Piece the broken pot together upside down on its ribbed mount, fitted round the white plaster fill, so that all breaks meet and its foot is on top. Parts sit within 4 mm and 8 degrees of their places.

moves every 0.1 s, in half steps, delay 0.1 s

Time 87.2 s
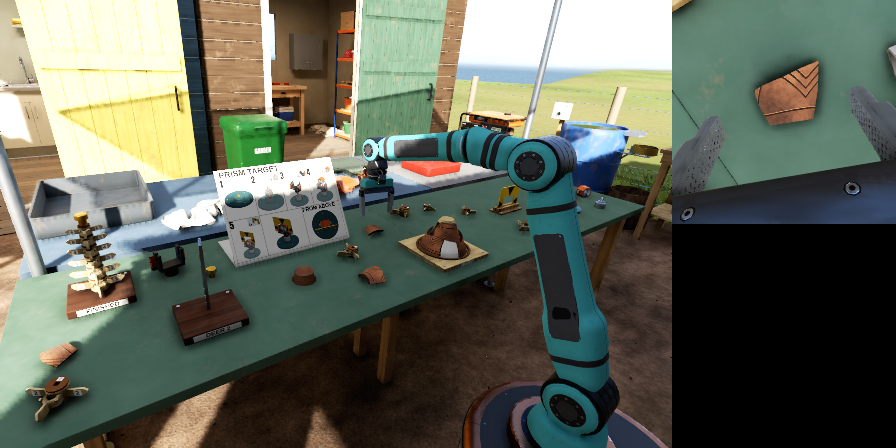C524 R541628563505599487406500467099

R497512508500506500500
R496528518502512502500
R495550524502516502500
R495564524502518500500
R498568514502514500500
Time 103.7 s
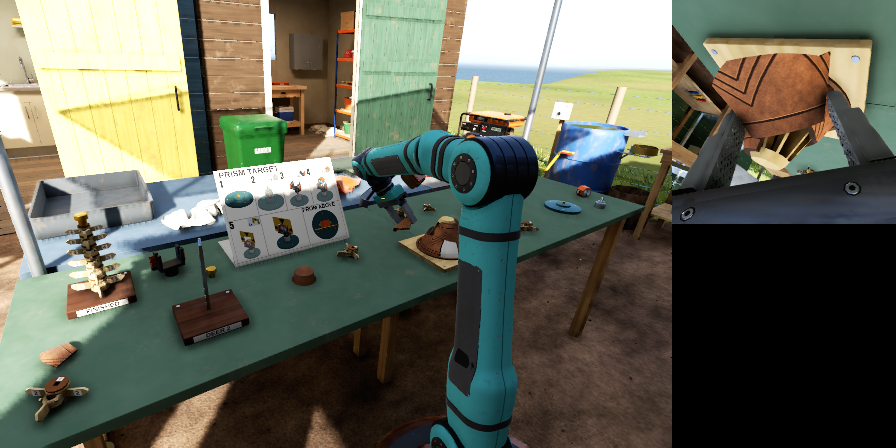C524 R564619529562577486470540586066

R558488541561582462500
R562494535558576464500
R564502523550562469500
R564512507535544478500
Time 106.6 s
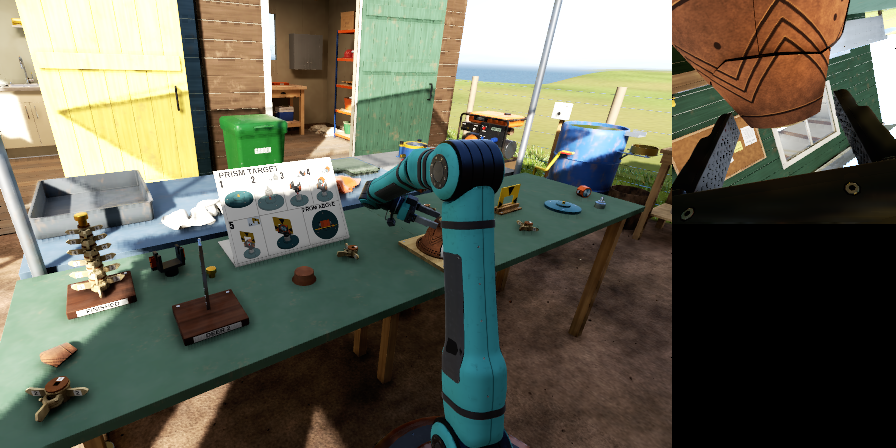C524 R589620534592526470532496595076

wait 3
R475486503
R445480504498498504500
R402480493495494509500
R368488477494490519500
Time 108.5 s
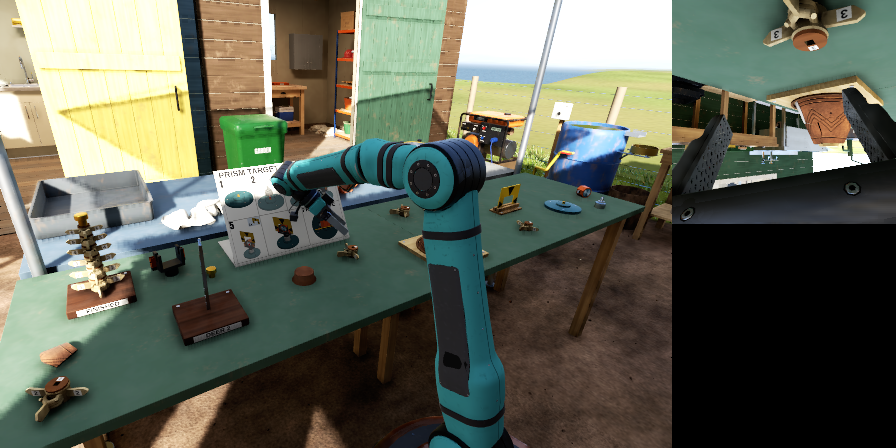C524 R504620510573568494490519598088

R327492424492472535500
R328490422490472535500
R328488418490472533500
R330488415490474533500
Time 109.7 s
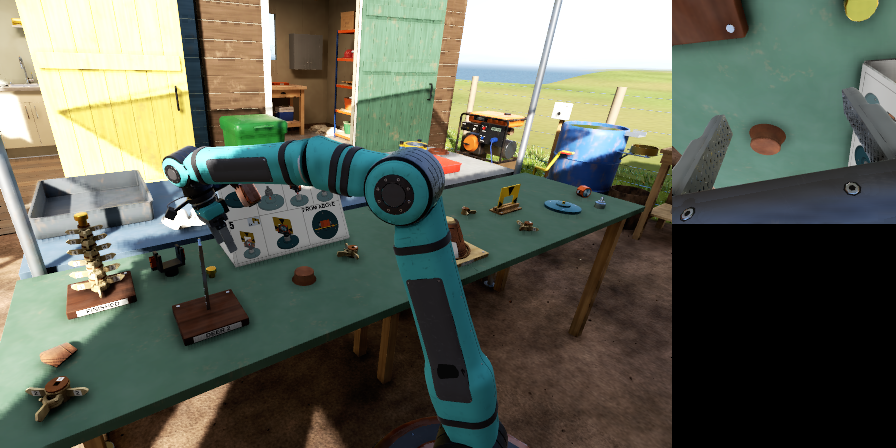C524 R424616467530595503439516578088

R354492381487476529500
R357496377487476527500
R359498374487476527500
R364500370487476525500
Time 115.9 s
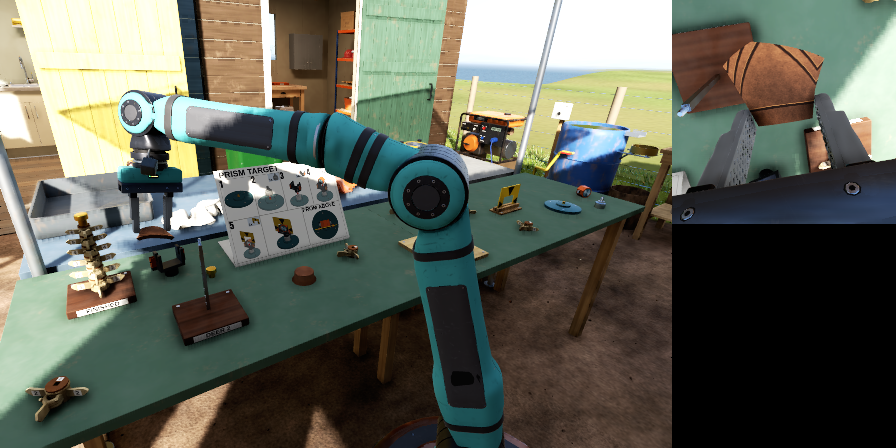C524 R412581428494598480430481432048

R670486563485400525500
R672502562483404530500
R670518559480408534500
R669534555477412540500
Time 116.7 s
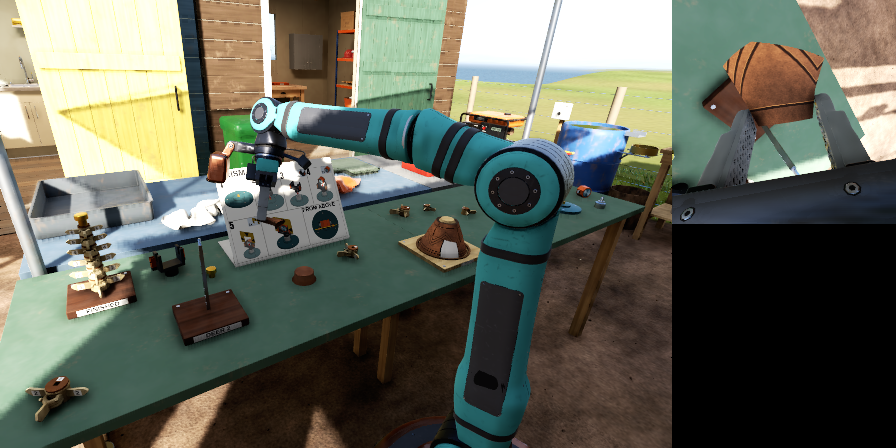C524 R465587446490588453530457415048

R599542517486460533500
R563528509492474521500
R534514504
hold
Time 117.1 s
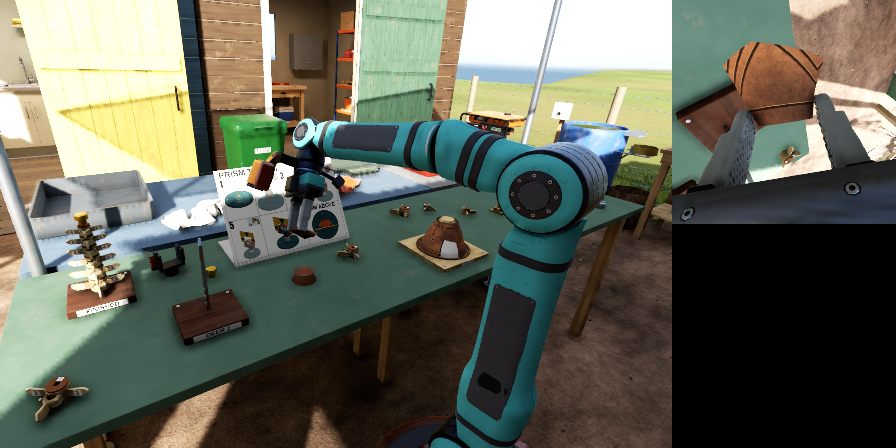C524 R481593449486581443555459427048

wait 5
R500498498
hold
hold
R500498498 B500498500
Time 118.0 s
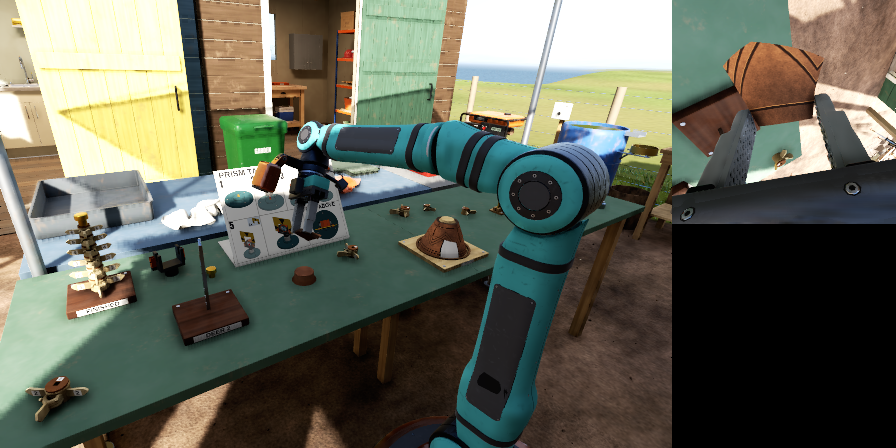C524 R482594449486581443556459428048

B499494500
B497487500
B495479500
R504498500500500502500 B493472500
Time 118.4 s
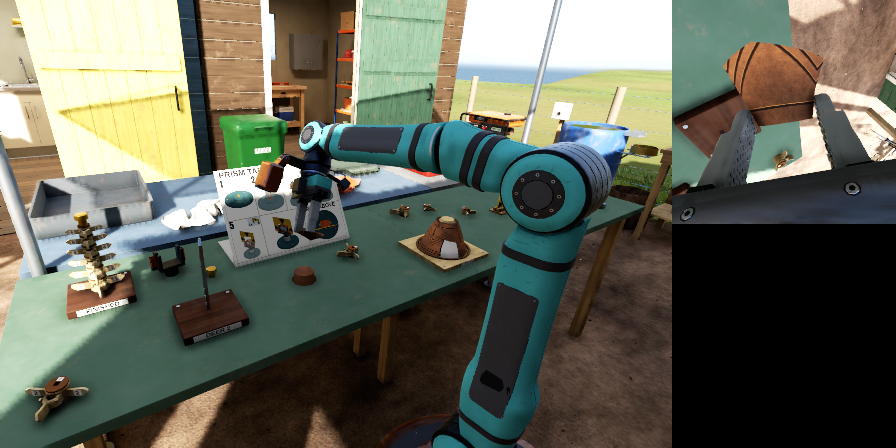C524 R485594452487581443556459428048

B492465500
B491459499
B489453499
B488447499
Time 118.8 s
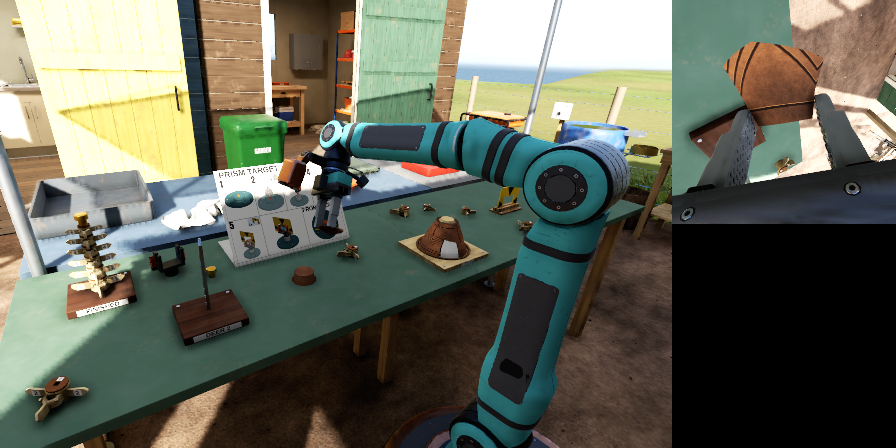C524 R500594461486581443557459428048

B487442500
B486438500
B484435499
B484432499
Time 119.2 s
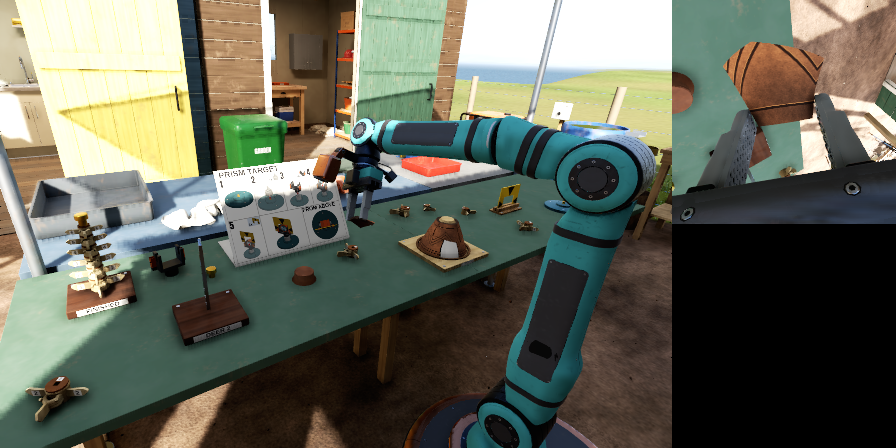C524 R522594475486581443556459428048

B484429499
B483427499
B483426499
B483426500
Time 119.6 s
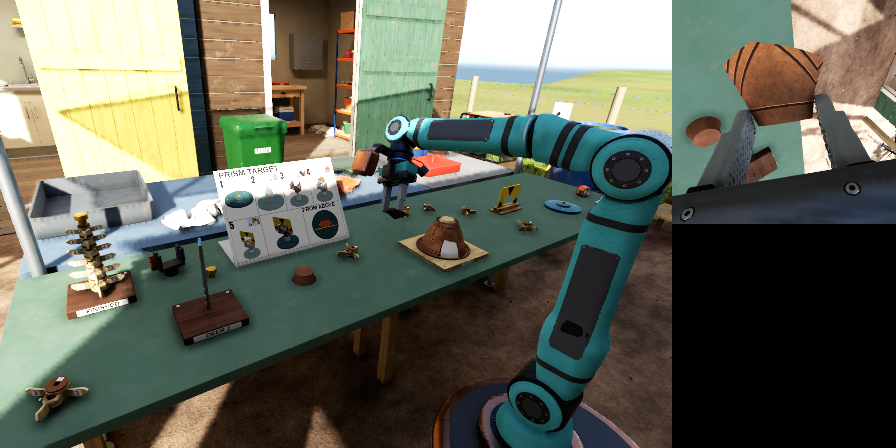C524 R548594492486581443556459428048

B483427500
B483429499
B484430499
B485433499
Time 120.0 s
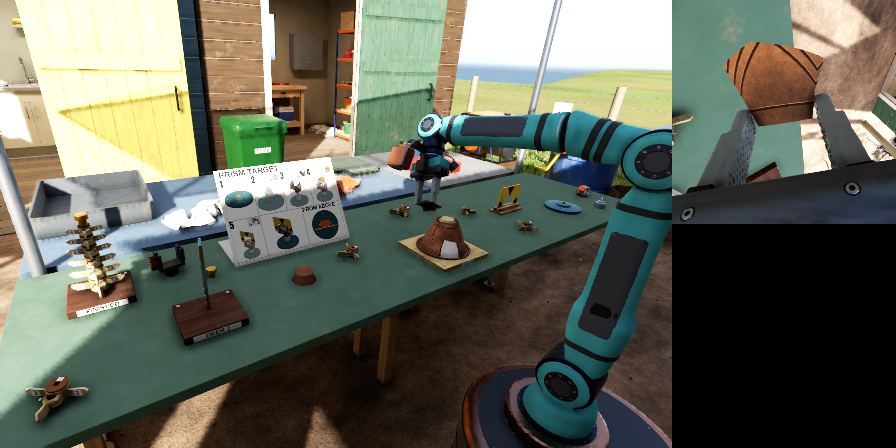C524 R575594509486581443556459428048

B486436499
B486441499
B487445500
B488450500
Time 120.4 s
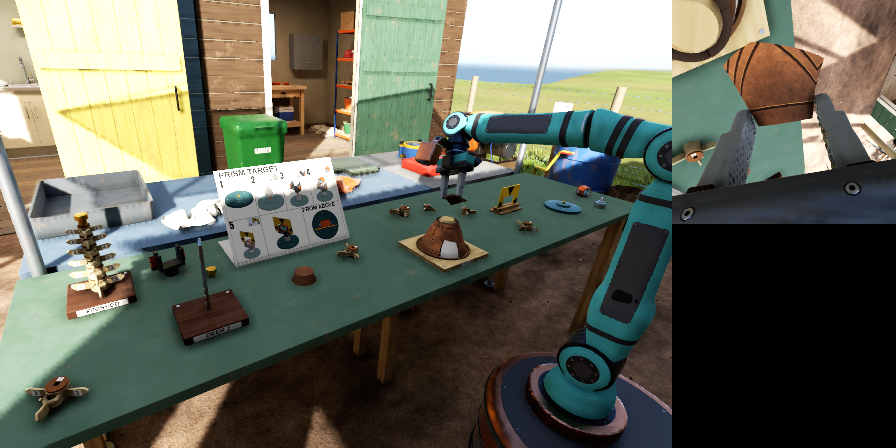C524 R597594523485581443556459428048

B490456499
B491462499
B493469500
B495476500
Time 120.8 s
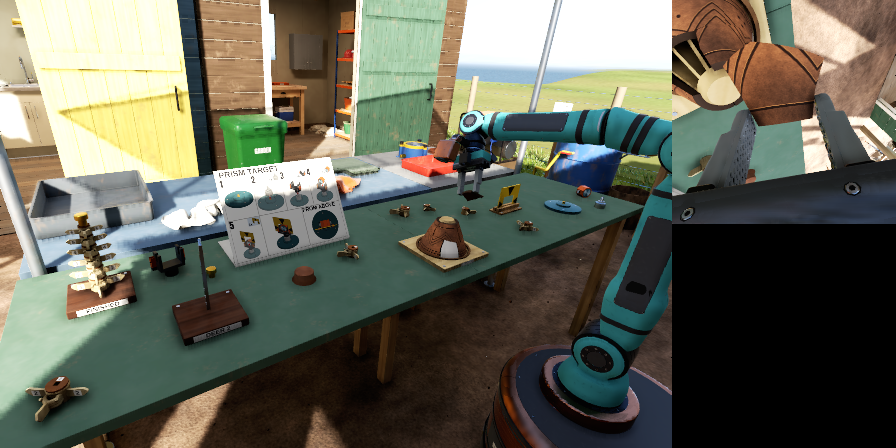C524 R611594532485581443556459428048

B496483500
B497490500
hold
hold
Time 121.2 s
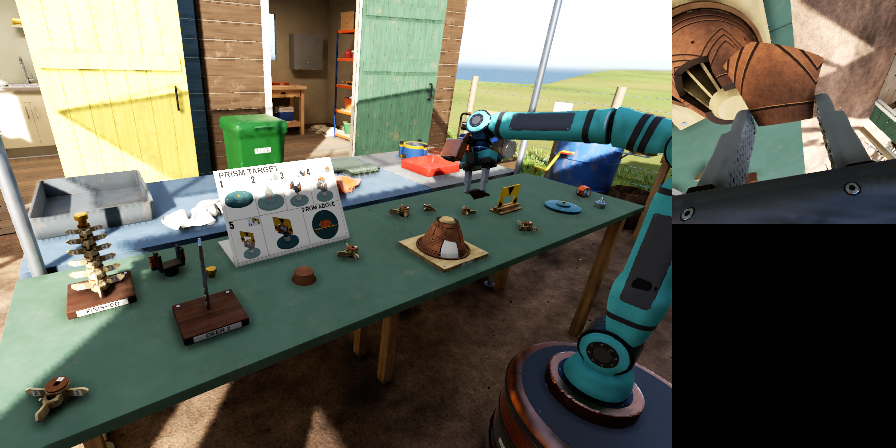C524 R616594534485581443556459428048

hold
hold
hold
R500468500
R495448506500496504500
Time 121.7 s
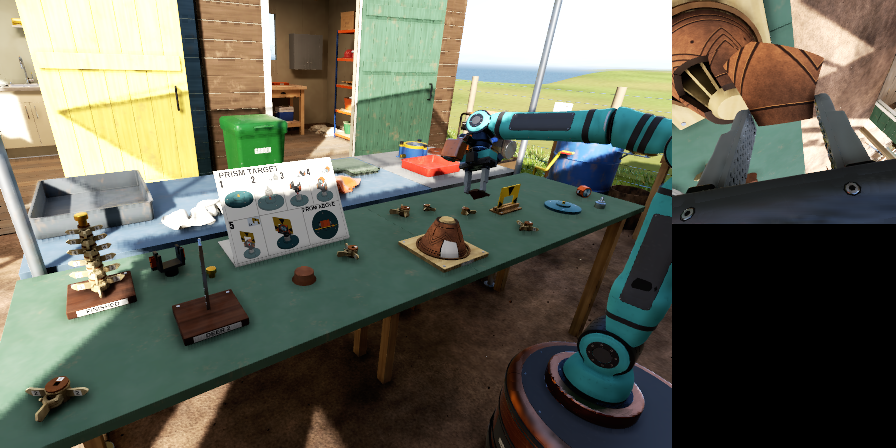C524 R615593534485581443556459428048

R483460526498478520500
R468502551496458540500
R456560574494442558500
R450604583494436568500
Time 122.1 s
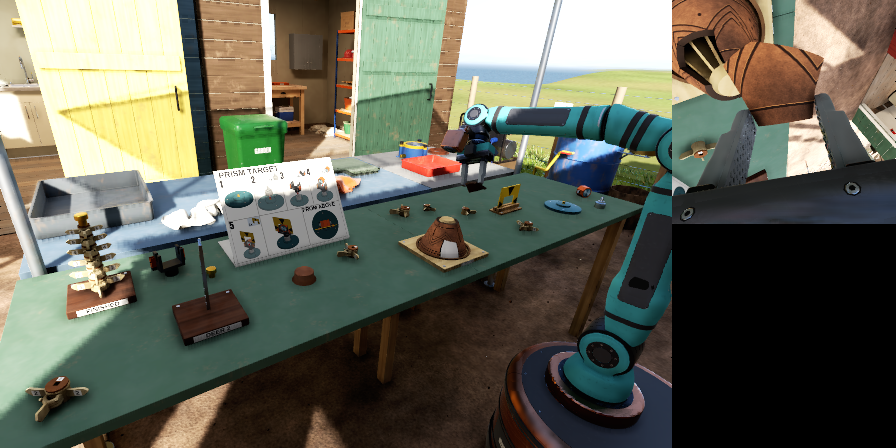C524 R611591541483577439574469440048

R452630571496438570500
R456636549499446566500
R466614512501464546500
R476580483501480526500
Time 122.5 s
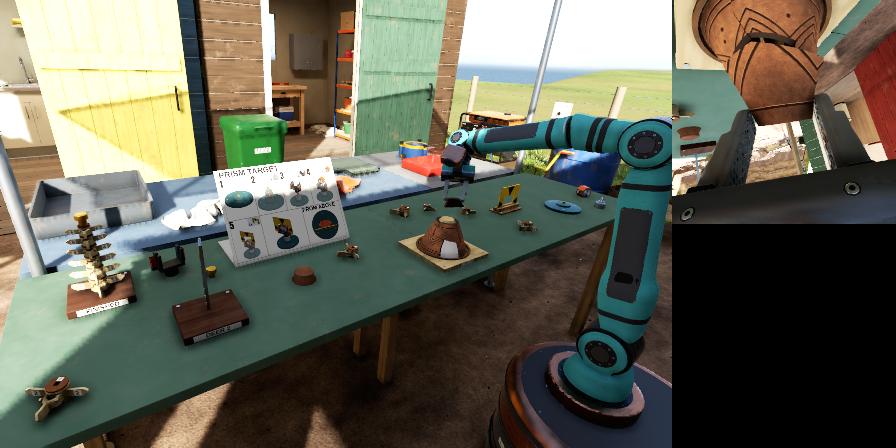C524 R603612550477568430595499468048

R487542472
hold
hold
hold
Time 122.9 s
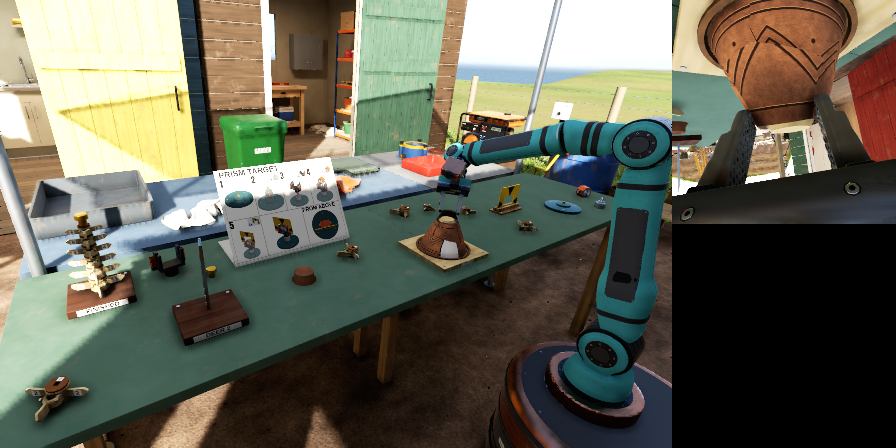C524 R602618547476567430596504471048

R500500498500500502500
hold
hold
hold
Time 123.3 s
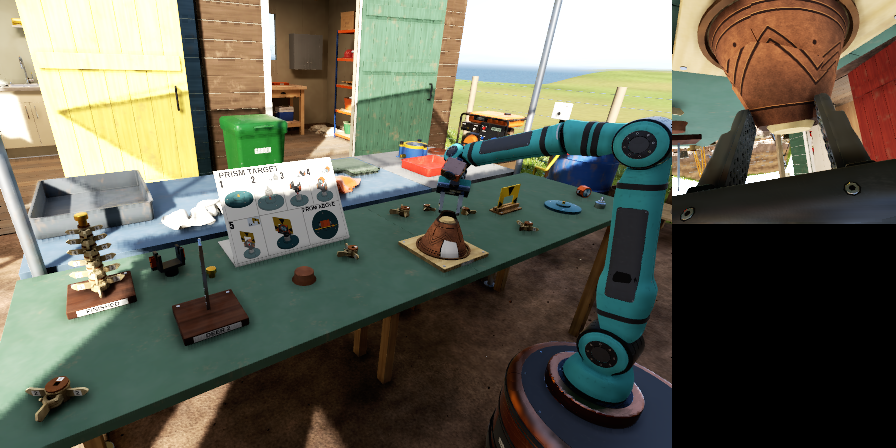C524 R601618547475567430596504471048

R499496494492500503500
R497496488483500506500
R494496481473500509500
R493496477467500510500
R493496475462500512500
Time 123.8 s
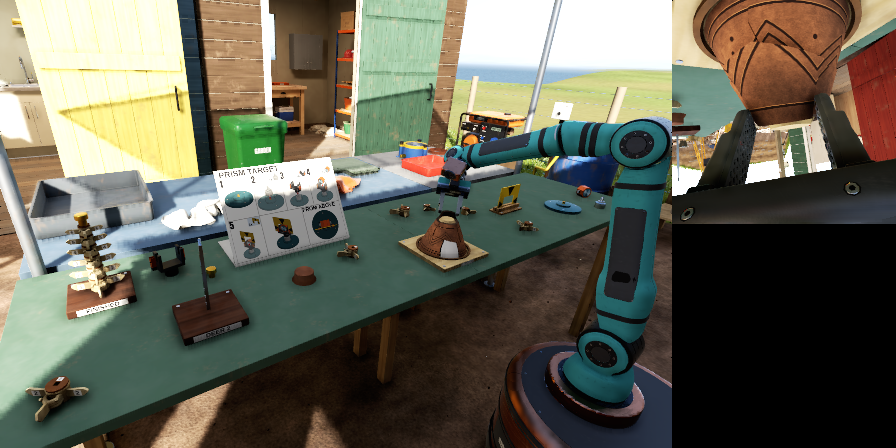C524 R601618545473559424595505470048

R493498475464500512500
R493500475471500509500
R493500477477500507500
R494500481
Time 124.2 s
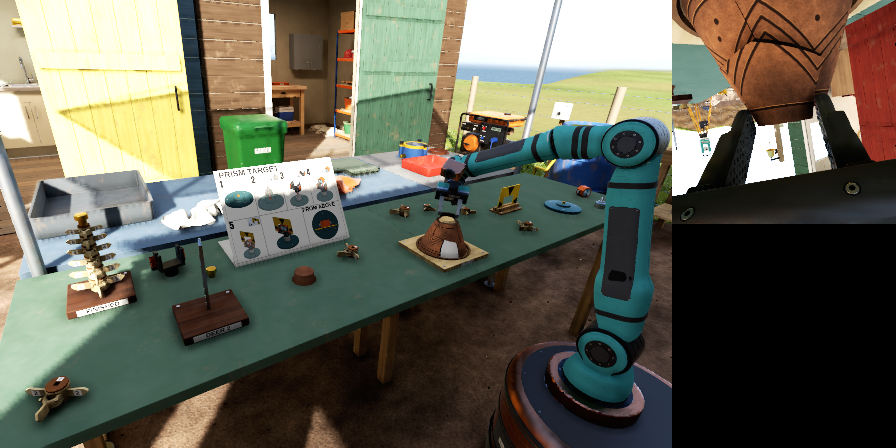C524 R599618541470542414595504469048

R498502486
R499504490
hold
hold
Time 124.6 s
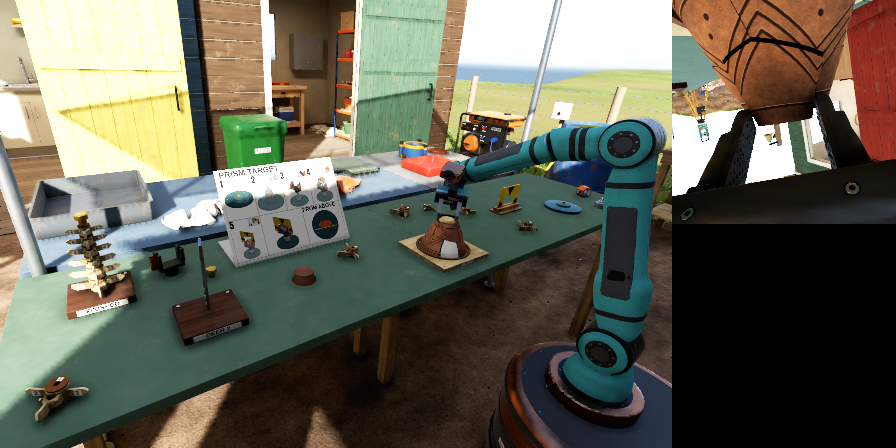C524 R599619539470538413595505469048

R500500498500500500510
R500498498
hold
hold
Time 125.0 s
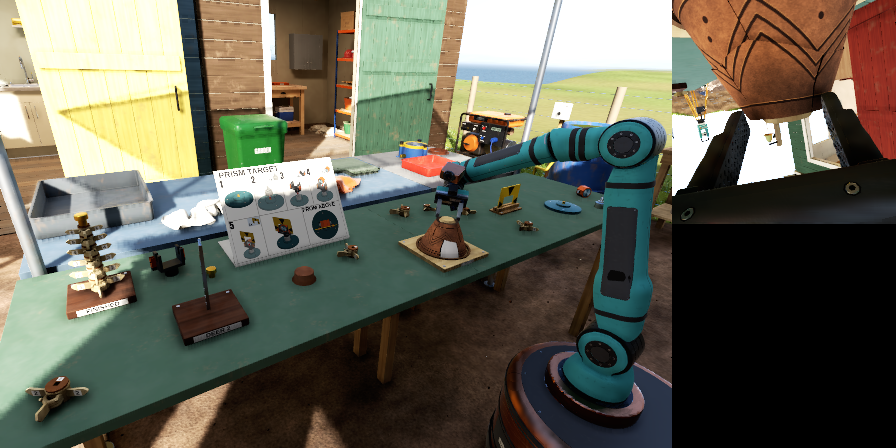C524 R599619539470538412595504469058

R500498498
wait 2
R504494504
R507492513
R508490517
R508492519500500500464
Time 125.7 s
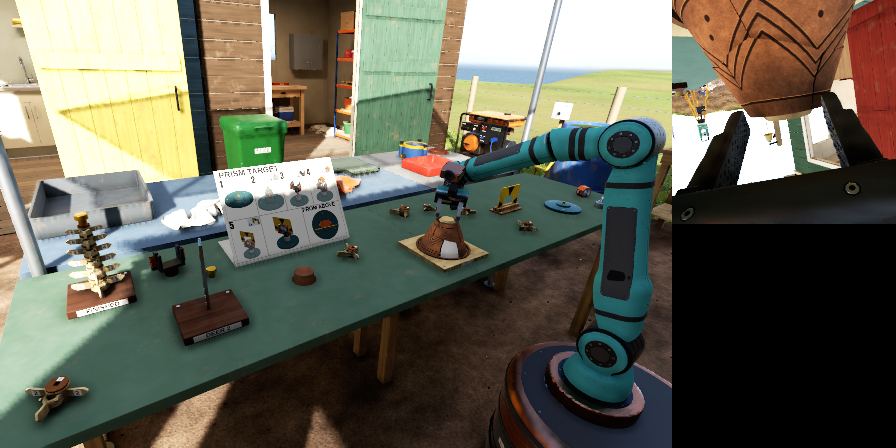C524 R599618541470538413595505469058

R510506517
R512524515
R512538515
R513542513
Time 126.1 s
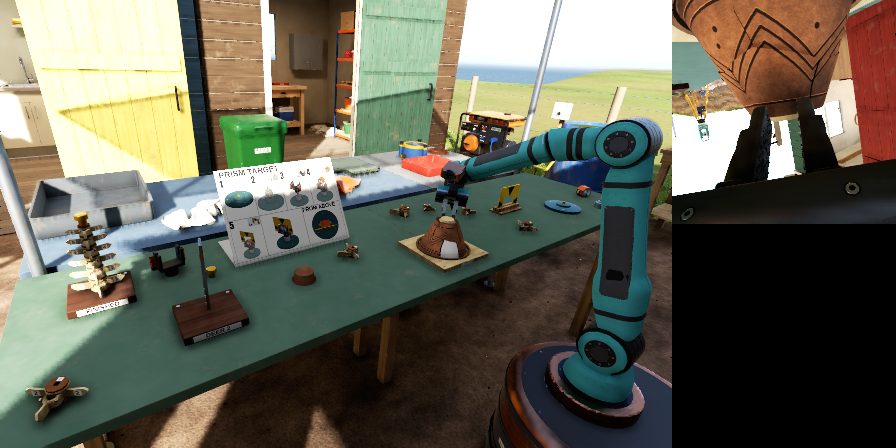C524 R601621544470538412595504469022

R509530509
R506516503
R503506494
R497506488
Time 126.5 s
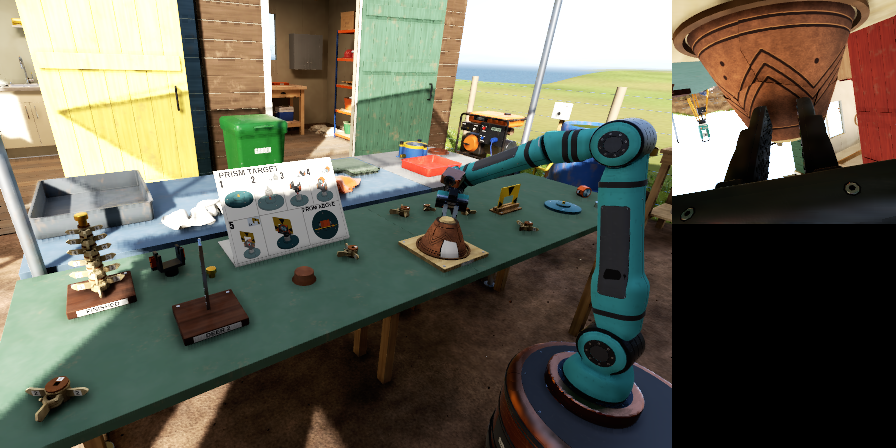C524 R602625545470538412595504469022

R496506483
R496504483
hold
R499500494
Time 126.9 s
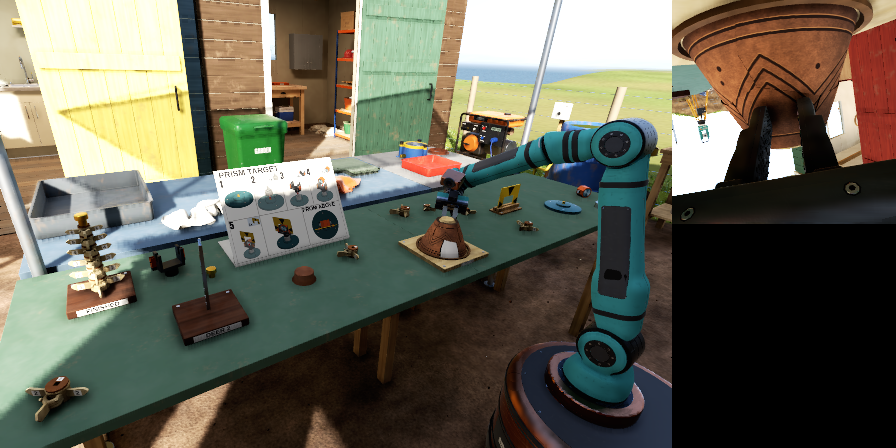C524 R601626543470538412595504469022

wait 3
R500498496
hold
hold
R503494506
R508488519500498500540
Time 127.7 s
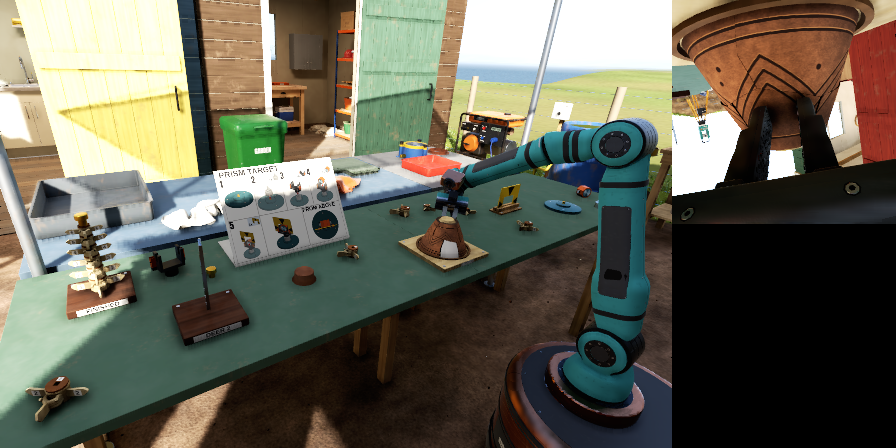C524 R601626543470538413595504469022

R511484529500500500540
R513484532500500500538
R510488521
hold
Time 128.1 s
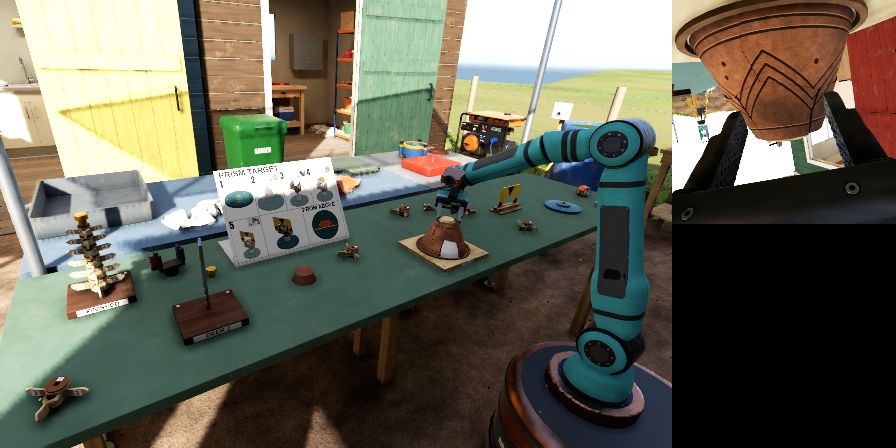C524 R602624547470538412595504469070

hold
hold
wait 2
R502482520500500496500
R494470540503498488500
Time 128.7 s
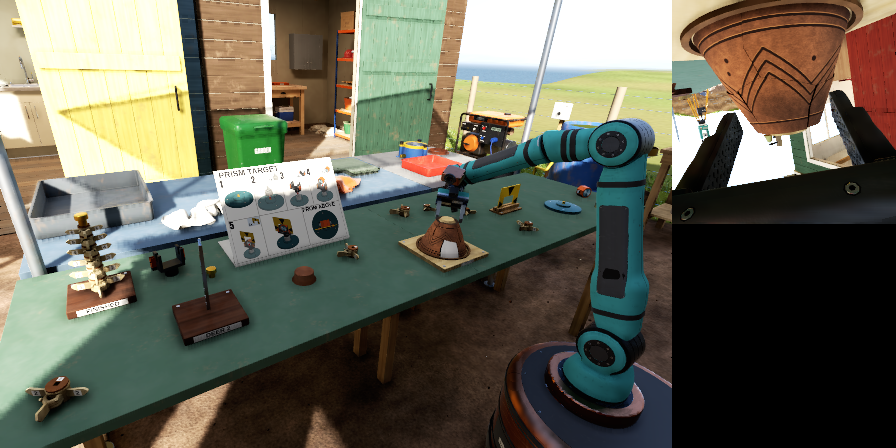C524 R603624548470538412595504469070

R453470541508498463500
R405482526517500436516
R359496498525504418500
R339506478534508415500
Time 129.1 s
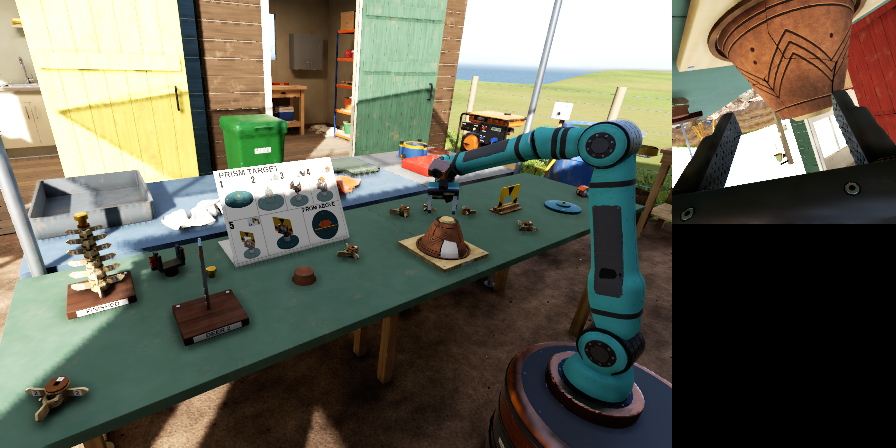C524 R591621554483551416593479469086

R333510461539514422500
R331510449542518428500
R332508439545524437500
R335508431548526445500
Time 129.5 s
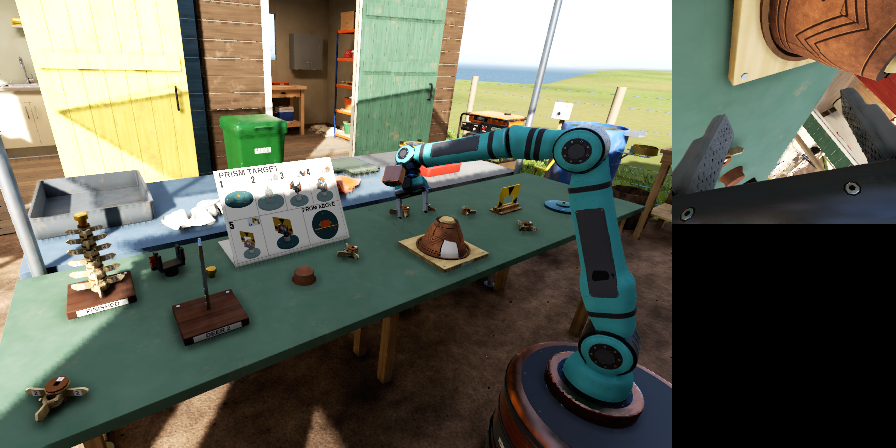C524 R564623547504571430574451454086

R338504423549530455500
R342502416550532463500
R345498408549534471500
R350496401549534475500
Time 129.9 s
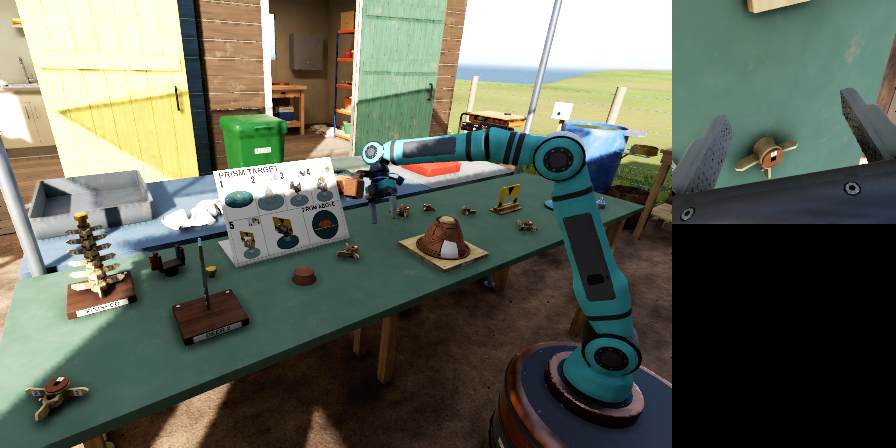C524 R538623534513586451553452430086

R353494395546536483500
R357492389546536489500
R362488382545538495500
R369486377542538501500
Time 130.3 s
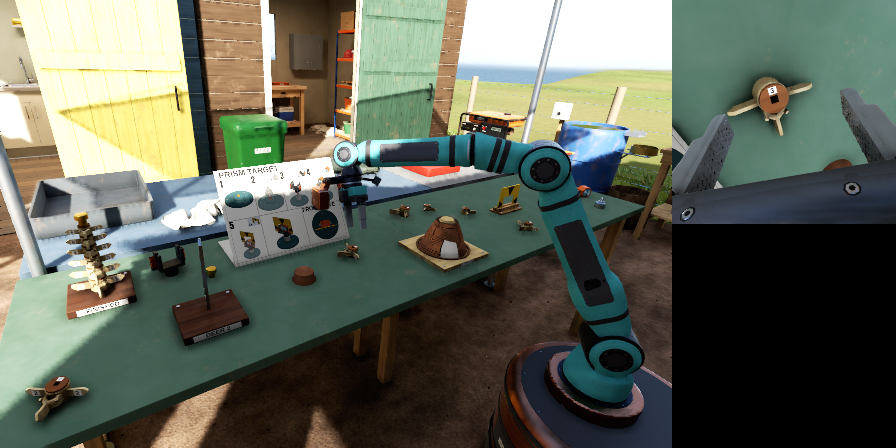C524 R515623517514595472533469411086

R374486369540538504500
R380486366537538510500
R390490365533536512500
R404498372528534515500
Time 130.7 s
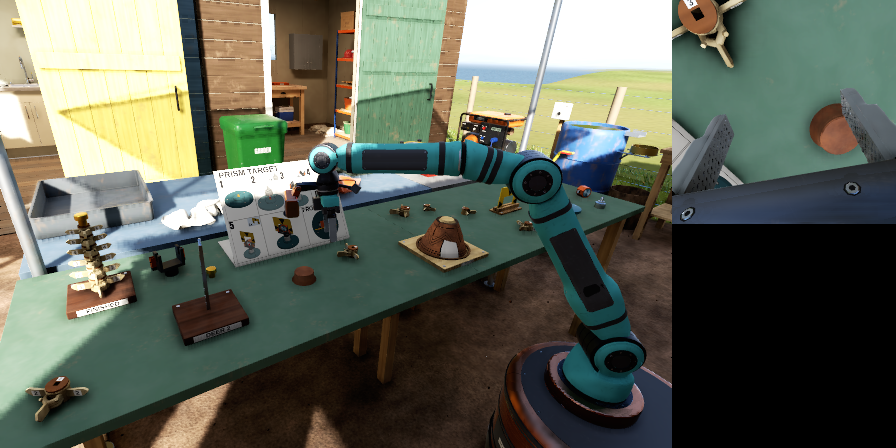C524 R495621496507599491513490401086

R431516402521524512500
R457530435513516510500
R479530468
hold
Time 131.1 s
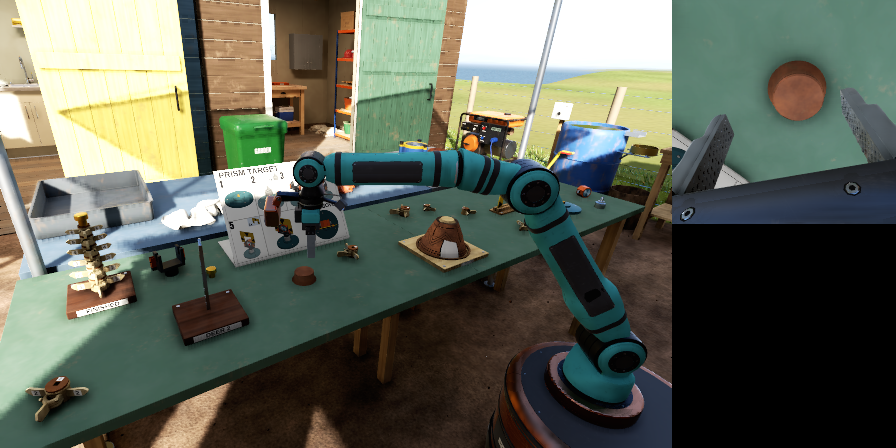C524 R485625483501600500502500400086

hold
R504498498500500502500
hold
hold
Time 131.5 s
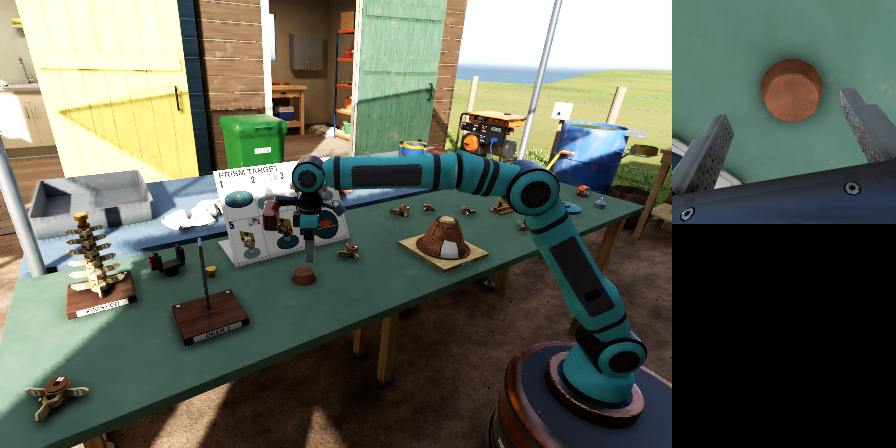C524 R485626482500600500502500400086

R502496500
hold
hold
R504494502
R504494504
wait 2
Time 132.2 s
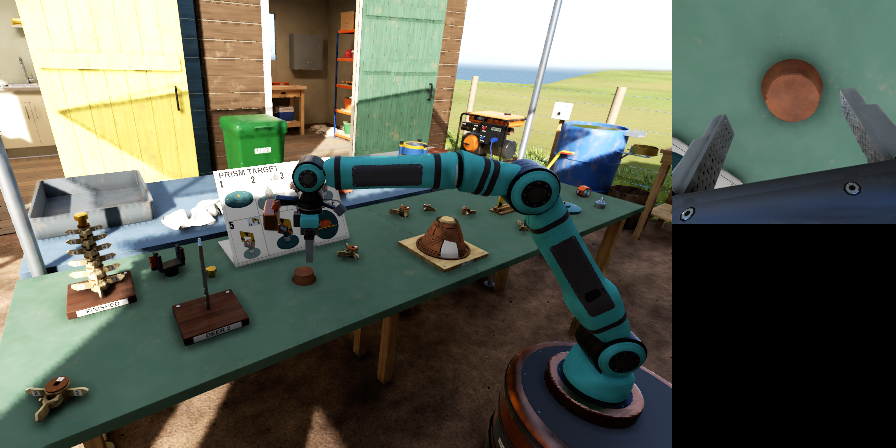C524 R485626483500600500502500400086

hold
R491516495
R479538490
R475566487
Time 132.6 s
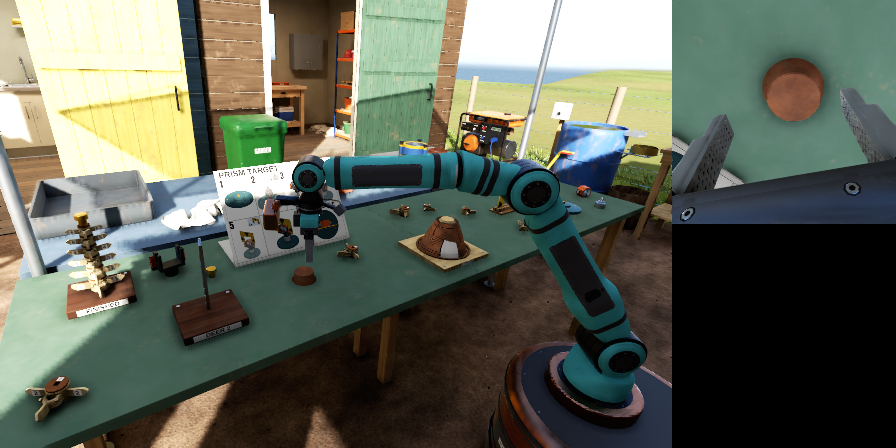C524 R484628482500600500502500400086

R481582490
R492576495
R498562498
R500536498
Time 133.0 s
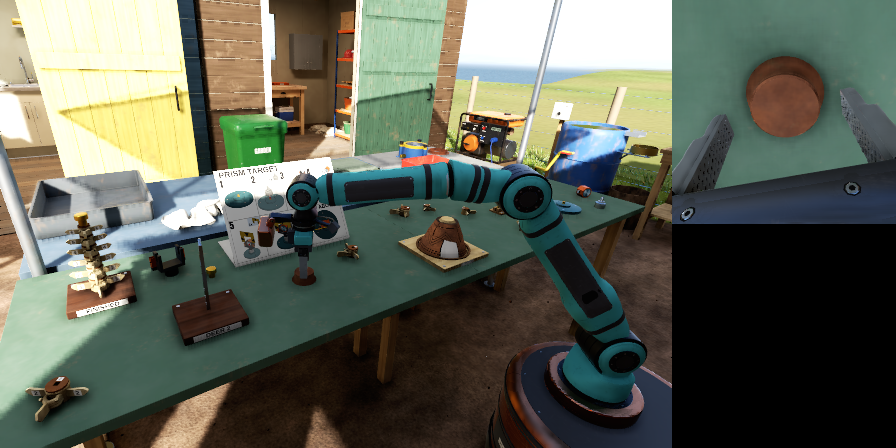C524 R481641481500600500502500400086

R502516498
hold
hold
hold
R502496500500502500460
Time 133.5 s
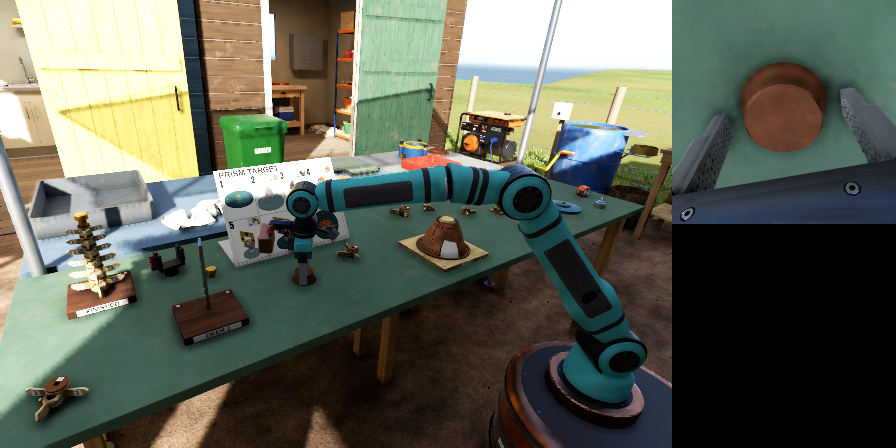C524 R481643481500600500502500400086

R502496500500502500460
R502496500500500500466
hold
R502492500
R504470502500502500500
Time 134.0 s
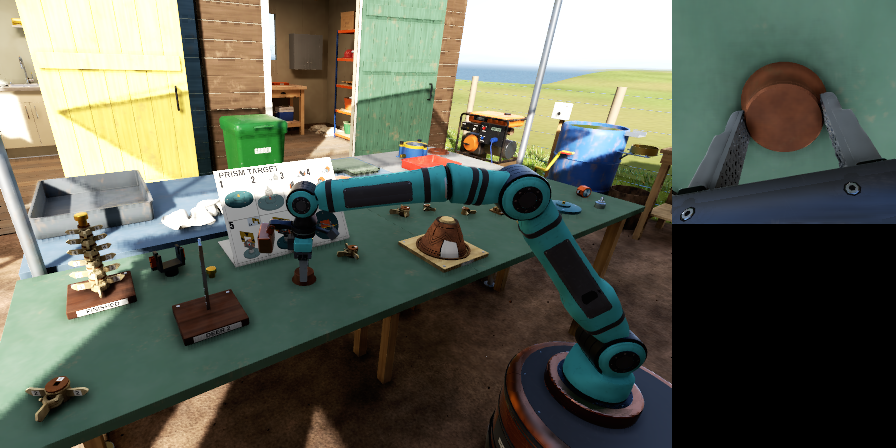C524 R481643481500600500502500400056

R511440507500508502500
R533410528500524502500
R561390549500544502500
R590388573498564500500
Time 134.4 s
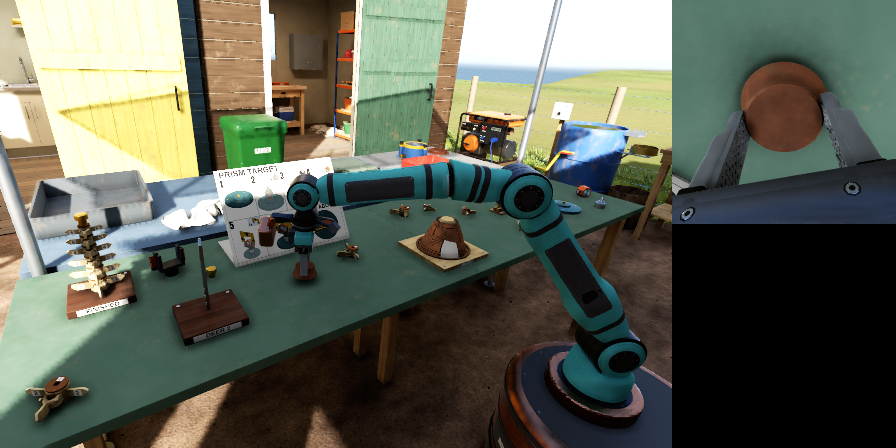C524 R483634483500600500495500400056

R611394585498578500500
R627406589500586498500
R637414588500590498500
R645422585500594498500
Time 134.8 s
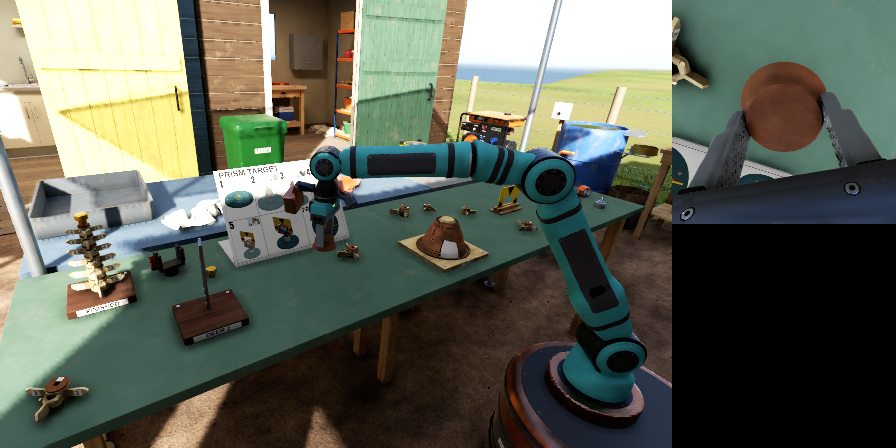C524 R500618496500600499454499411056

R652428581500596500500
R657436576500598500500
R661440570500598498500
R666448563500598498500
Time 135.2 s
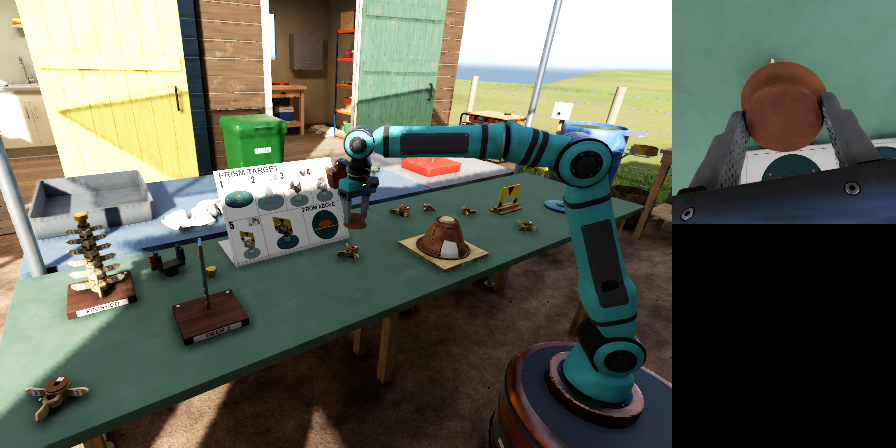C524 R524607509499600499415499448056

R671452557500600498500
R676460550500600498500
R678466544500602498500
R681476536500602498500
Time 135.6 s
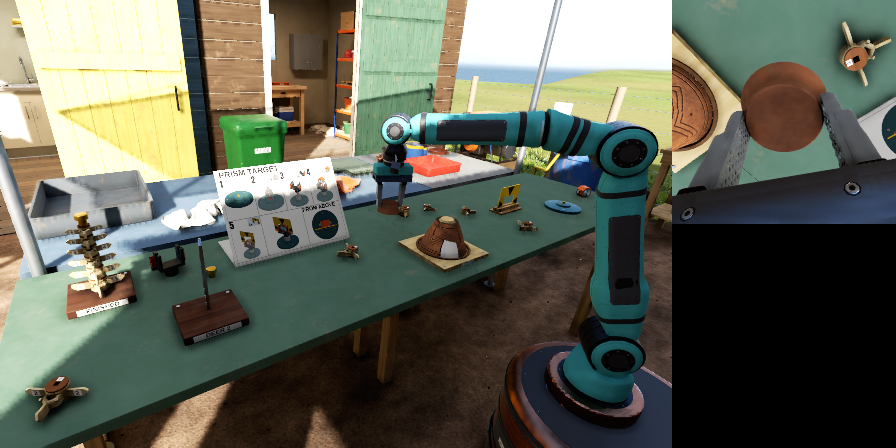C524 R551600519499600499400499501056

R680486532500602498500
R672504527500594498500
R656520526500584498500
R620536525500558496500
